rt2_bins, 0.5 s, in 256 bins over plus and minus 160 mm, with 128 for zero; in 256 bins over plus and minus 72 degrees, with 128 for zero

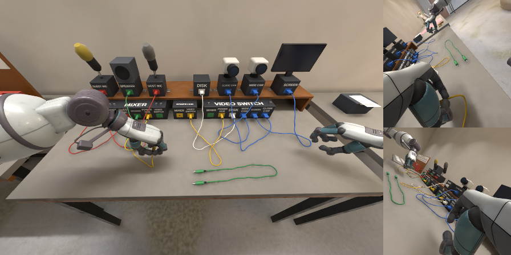R 566 -503 65, 30 40 -87, 52 69 50, 10, tips 24 37 134, 26 80 135, 9 54 93. L 527 149 57, 3 0 -100, -15 99 0, 0, tips 24 -47 133, 28 -67 136, 9 -55 83. Base. Head 0 45. Camera 247 0 479, 71 0 -71, 0 -100 0

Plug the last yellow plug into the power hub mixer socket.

0 128 128 128 128 128 128 235 128 128 128 128 128 128 128 128 128 198 78 123 128 128 128 255 128 128 128 128 128 128 128 128 130 128 128 128 128 128
